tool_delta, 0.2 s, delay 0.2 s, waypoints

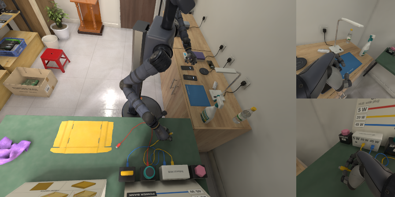R 266 866 325, 65 73 21, 31 0 -95, 2, tips 17 34 107, 18 57 109, 7 45 62, -10 43 55, -22 42 50. L 481 757 958, -26 64 -72, -94 0 34, 13, tips 18 -27 106, 17 -67 108, 6 -44 74, -10 -40 66, -21 -39 60. Base. Camera 917, 10 81 58, 99 -13 0

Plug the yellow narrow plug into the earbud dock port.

R507517505488505512498t502511494i503488493m500499501r500500500l500500501 L499500500500500500501t500501500i500500500m500500500r500500499l500500499 B501500500
